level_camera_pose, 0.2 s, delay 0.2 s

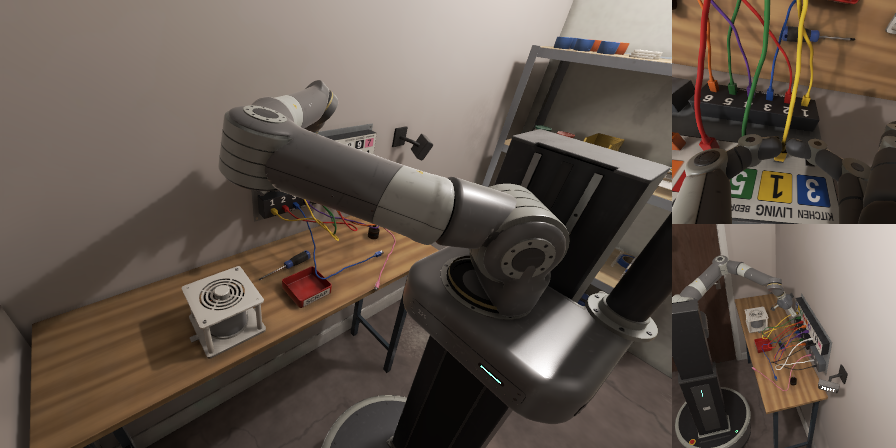R -111 439 933, -28 89 35, -73 4 -68, 4, tips 0 -15 159, 30 126 156, 0 13 160, -30 125 157. Base. Camera 1562, 4 55 84, 100 -7 0
R472610483472589535427504432004t500500500i500500500m500500500r500500500 B500500500

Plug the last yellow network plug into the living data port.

R471610485473589537427506432004i500501499m500501500r500502498
